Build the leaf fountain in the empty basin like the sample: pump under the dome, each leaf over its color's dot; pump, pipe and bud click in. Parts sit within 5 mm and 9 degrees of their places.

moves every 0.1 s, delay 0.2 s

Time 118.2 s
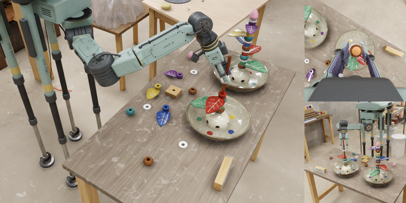C542 R573683492549587497495500400035e461662472

R500519500
R500510499
R500504500
hold
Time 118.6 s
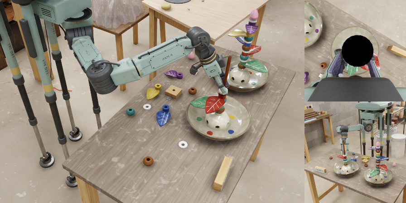C542 R573694492549587497495500400035e460666471

hold
hold
R500500500500500500515
hold
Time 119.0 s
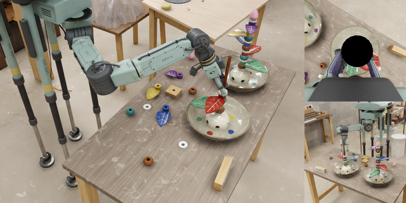C542 R573694492549587497495500400035e460666471

hold
hold
hold
hold
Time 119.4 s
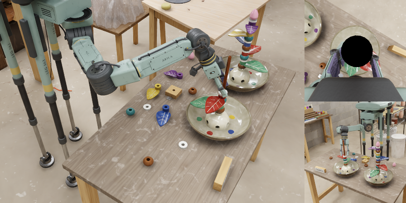C542 R573694492549587497495500400050e460666471

R497497500
R491491500
R483485500500500499500
R476482499500501496500
R469488497500502495500
